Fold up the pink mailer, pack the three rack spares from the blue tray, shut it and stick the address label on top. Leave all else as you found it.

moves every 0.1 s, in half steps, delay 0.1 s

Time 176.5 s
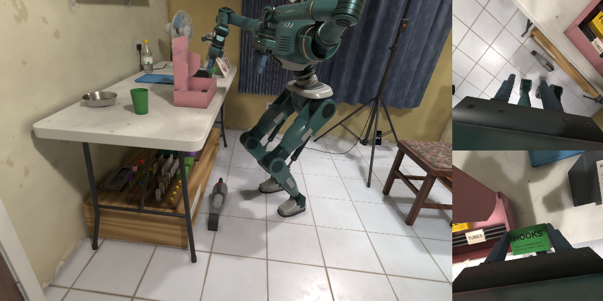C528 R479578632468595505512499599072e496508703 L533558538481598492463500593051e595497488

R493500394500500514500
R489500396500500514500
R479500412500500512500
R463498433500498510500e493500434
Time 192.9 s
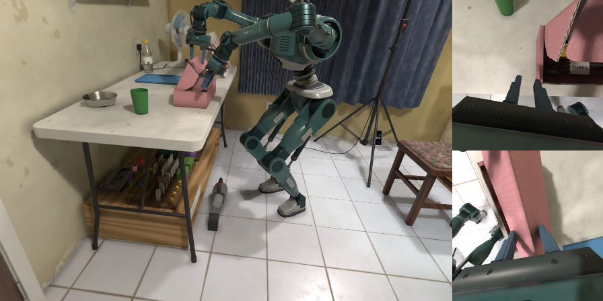C528 R467562592488599502401488512045e488500665 L478575537457590506537511592026e564505496

R518530497504500534500 L510472436481538483500
R518534497504500536497e509480482 L506478452484528488500
R518534499506500537500 L502490475491516493500
R518532499506500537500 L501498492
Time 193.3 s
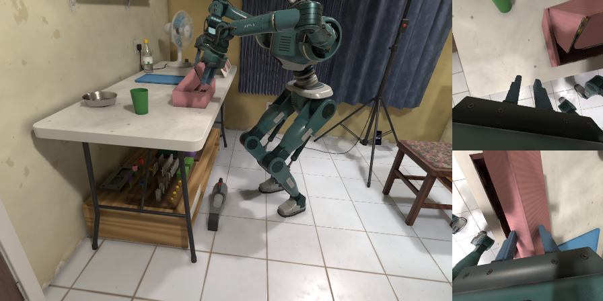C528 R472568592463593505408462511044e490496661 L480570527466594505557517581026e566504495

R514534498504500536500
R512534498504500536497 L500500500
R512534498504500536500
R512532498503500532500
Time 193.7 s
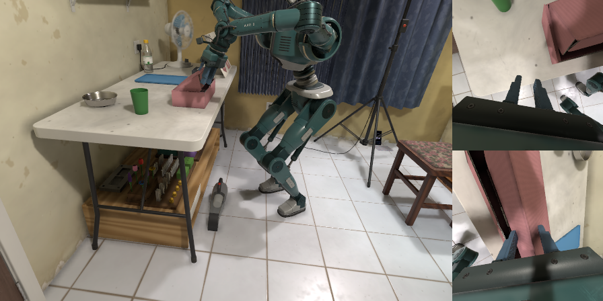C528 R474575591439579507422439509042e491495652 L480570527466594504557517580026e566504495

R508526501504500526500
R506520499503500516515
R508514499500500498500
R510510500499500480500
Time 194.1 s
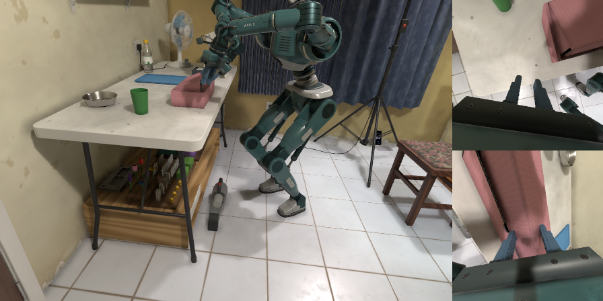C528 R476579591430571508430429508053e492497645 L480570527466594504557517580026e566504495

R512510500496500462500e488502540
R520514499493500448500
R520514497492500442500
R522516496492500440512
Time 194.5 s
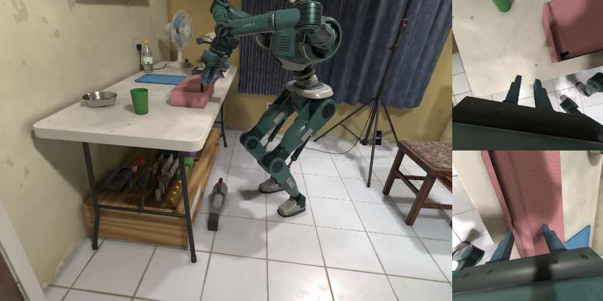C528 R480581591458591505410457511058e489500655 L480570527466594504557517580026e566504495

R518518497492500442500
R514520498493498446516
R508520499495498458500
R504520499495500472500
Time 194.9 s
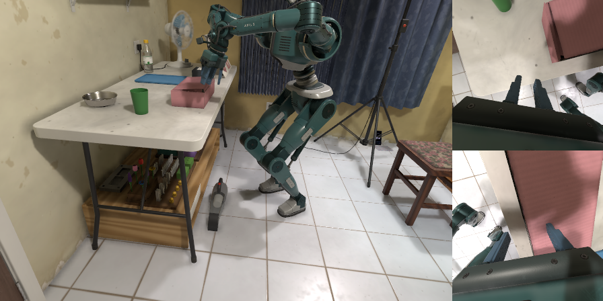C528 R483585590494600501401494512074e486509662 L480570527466594504557517580026e566504495

R502516500498500486500
R500510500
R500506500
hold
hold
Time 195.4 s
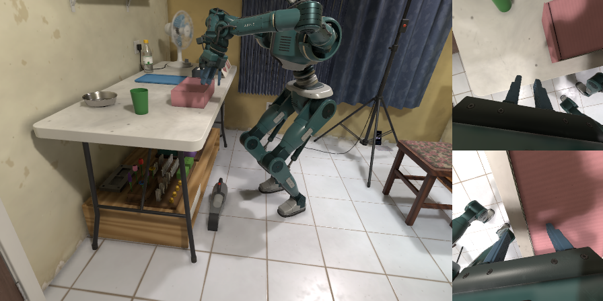C528 R483586590500600500401499512074e485511663 L480570527466594504557517580026e566504495

R500486502e502488502
R501464508500500500500e506474509
R500446526501500506500 Le500494502
R500442549500500514460
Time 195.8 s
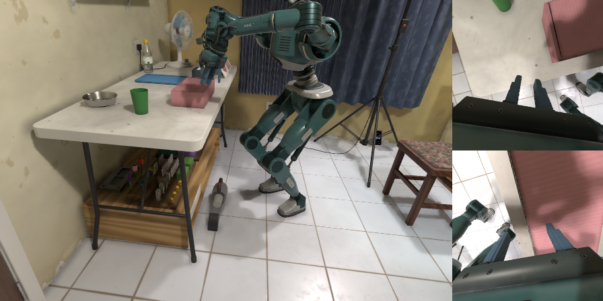C528 R483582591499600500401499512074e486508663 L480570527466594504557517580026e566504495

R498450575501500520460
R497464594504500526460
R497472604505500528466
R498472608505500530500e534474596
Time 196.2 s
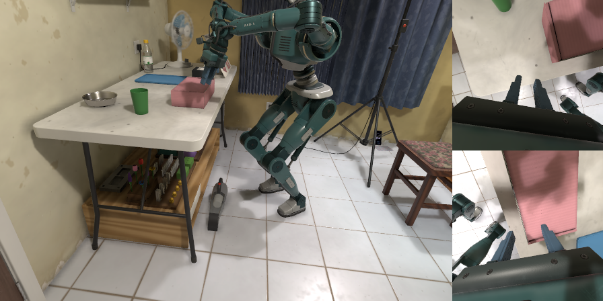C528 R483571611480598502403480511046e491500683 L480570527466594504557517580026e566503495

R497472606505502530500
R498474598505502528500
R499480581504500522500
R500484559503500516500
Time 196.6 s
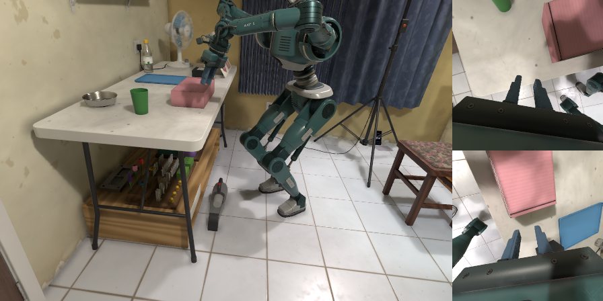C528 R483566631462592504408461511030e499498703 L480570527466594504557517580026e566503495

R499490533
hold
hold
hold
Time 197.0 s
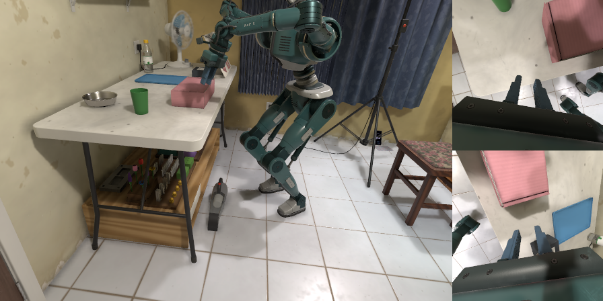C528 R483565635458591505410458511030e501499707 L480570527466594504557517580026e566503495

hold
hold
R500500500500500502500
hold
hold
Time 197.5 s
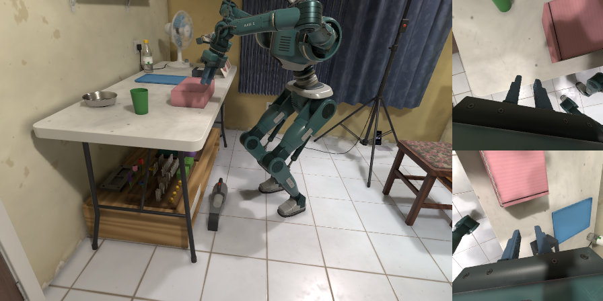C528 R483565635458591505410458511030e501499706 L480570527466594504557517580026e566503495

hold
L515490504502490500524
L536480506504480497500
L557466511504470497500
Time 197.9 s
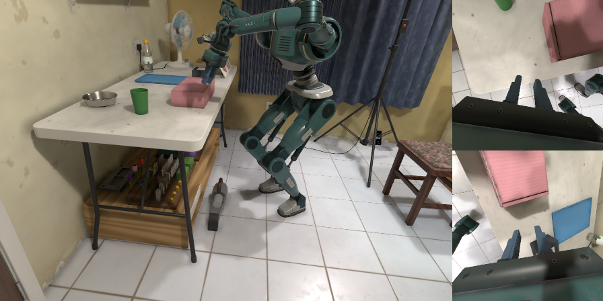C528 R483565635458591505410458511030e501499706 L483568528467594503551515584035e569502494

L572458516505462495500
L582450519507456495500e553464491
L586448518509454492500e554462495
L586448518509452492500e554466495
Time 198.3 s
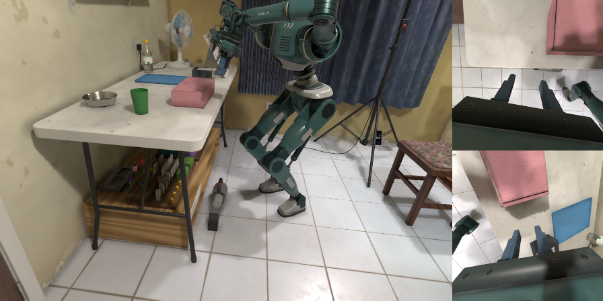C528 R483565635458591505410458511030e501499706 L498559531469595498528511595050e577497492

L586450520509452492500e552472497
L586450520509452492500e552476497
L586450518509454492500e551478500
R500500500 L584452518507456493500
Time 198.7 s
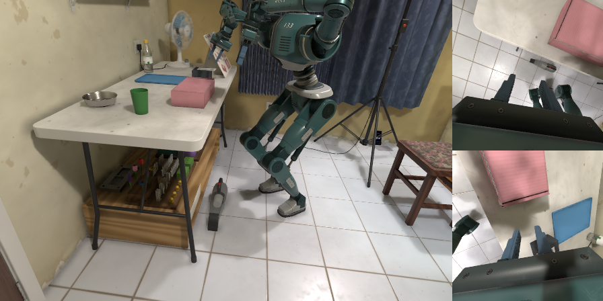C528 R483565635458591505410458511030e501499706 L518547535475597494489503599050e591489491

L578454517507458493500
L563462516507466495500
L546472511505476495500
L525486506501486496500
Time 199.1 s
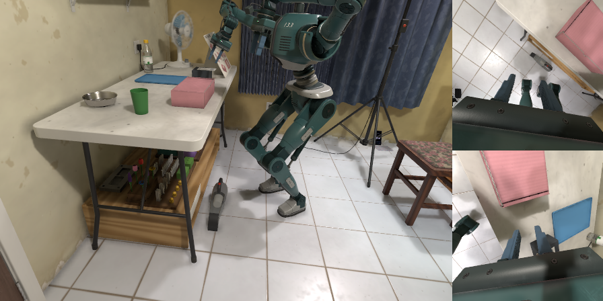C528 R483565636458591505410458511030e501499706 L531539538479597493466500594050e598488492

hold
hold
hold
hold
B500502494
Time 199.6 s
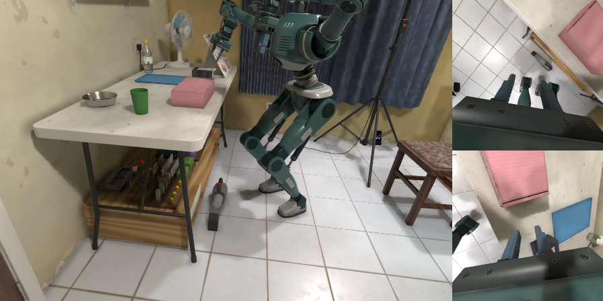C528 R483565635458591505410458511030e501499706 L533538538481598492463501593050e599487492

B499506483
B499511469
B499515458
B499518447
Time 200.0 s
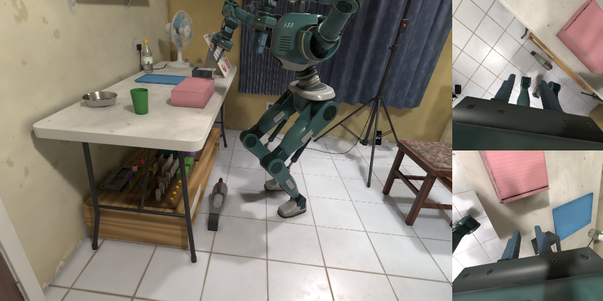C528 R486565640458591508411457516030e510499710 L529538539481598493469501595050e591487488

B499521439
B499524432
B499526426
B499527422
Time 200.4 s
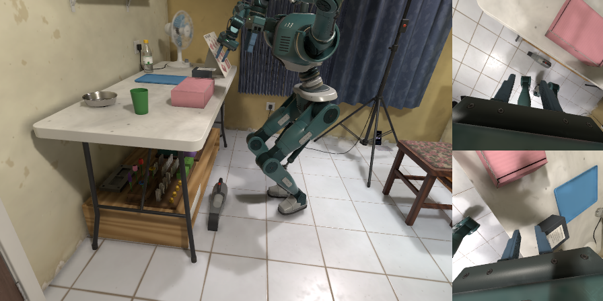C528 R496565651460591515416458533030e534499716 L520538544480598497487501599050e569487482

B499527421
B498526423
B498525426
B499524431
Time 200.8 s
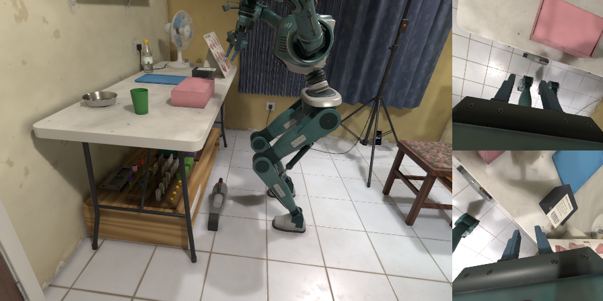C528 R511565662465591524425457551030e563499716 L509538553480598502510501599050e543487481

B499522439
B499518448
B499514458
B499510469
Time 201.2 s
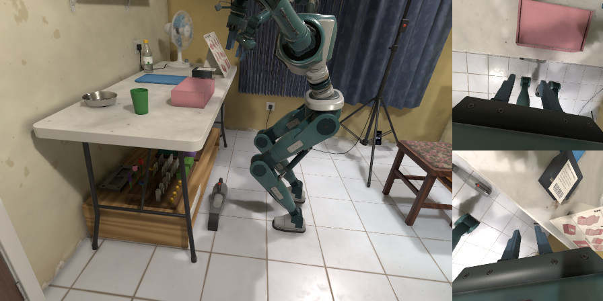C528 R523565668469590530435457563030e583499713 L503538560480598505527501596050e525487484

L500500500 B499506481
hold
hold
hold
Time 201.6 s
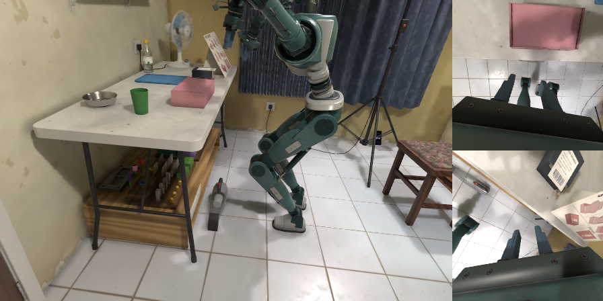C528 R527565669471591531439457566030e587499712 L502538563480598506532501595050e522487485

hold
hold
E512500
E539500
E572500
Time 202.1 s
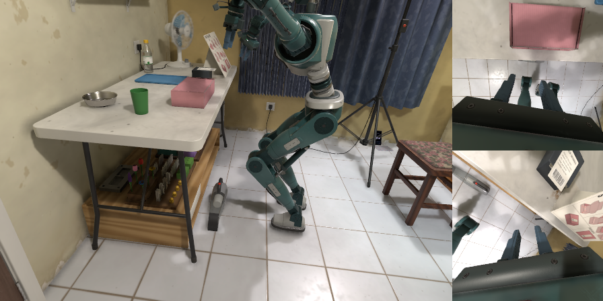C528 R527565669471591531438458566030e587499712 L502538563480598506532501595050e522487485

E597500
E604500
E589500
E558500
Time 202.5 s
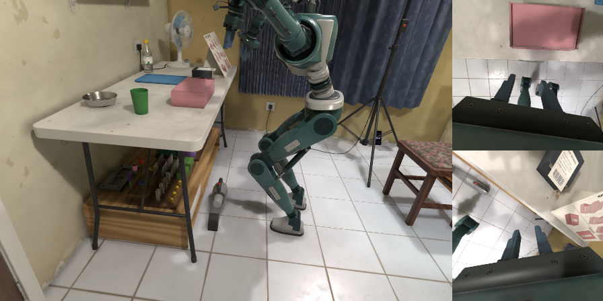C528 R527565669471591531438458566030e587499712 L502538563480598506532501595050e522487485

hold
hold
hold
hold
